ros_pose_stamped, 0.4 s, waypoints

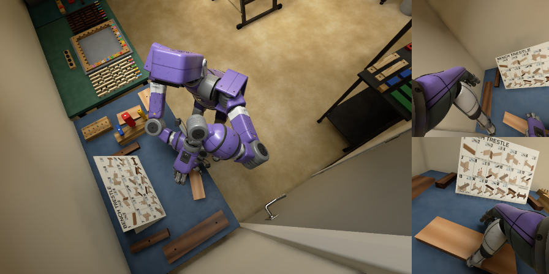R 418 149 842, 25 23 -94, 67 -75 0, 90, tips 15 -5 124, 21 99 125, 4 99 125, -12 100 122. L 450 195 1270, 0 0 -100, -100 0 0, 96, tips 15 12 123, 21 -106 124, 4 -106 125, -13 -107 122. Base. Camera 560 411 2111, -29 -23 -93, -49 87 -6
right_pose: {position: {x: 0.4183, y: 0.1493, z: 0.8417}, orientation: {x: -0.921, y: -0.351, z: -0.161, w: 0.061}}
right_gripper: {position: 0.0898}
right_thumb: {thumb_x: 0.0152, thumb_y: -0.0054, thumb_z: 0.1242}
right_index: {index_x: 0.0211, index_y: 0.0993, index_z: 0.1254}
right_middle: {middle_x: 0.0040, middle_y: 0.0994, middle_z: 0.1253}
right_ring: {ring_x: -0.0124, ring_y: 0.1004, ring_z: 0.1217}
left_pose: {position: {x: 0.4501, y: 0.1953, z: 1.2698}, orientation: {x: 0.707, y: -0.707, z: 0.001, w: 0.001}}
left_gripper: {position: 0.0960}
left_thumb: {thumb_x: 0.0150, thumb_y: 0.0120, thumb_z: 0.1231}
left_index: {index_x: 0.0211, index_y: -0.1057, index_z: 0.1242}
left_middle: {middle_x: 0.0040, middle_y: -0.1062, middle_z: 0.1253}
left_ring: {ring_x: -0.0125, ring_y: -0.1069, ring_z: 0.1215}
base: {forward: 0.0000, left: 0.0000, turn_left: 0.000}

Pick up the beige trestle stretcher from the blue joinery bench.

right_pose: {position: {x: 0.4203, y: 0.1554, z: 0.8199}, orientation: {x: -0.919, y: -0.354, z: -0.161, w: 0.063}}
right_gripper: {position: 0.0897}
right_thumb: {thumb_x: 0.0151, thumb_y: -0.0056, thumb_z: 0.1241}
right_middle: {middle_x: 0.0040, middle_y: 0.0990, middle_z: 0.1253}
right_ring: {ring_x: -0.0125, ring_y: 0.1003, ring_z: 0.1217}
left_pose: {position: {x: 0.4497, y: 0.1947, z: 1.2697}, orientation: {x: 0.707, y: -0.707, z: 0.000, w: 0.000}}
base: {forward: -0.0001, left: 0.0001, turn_left: 0.000}
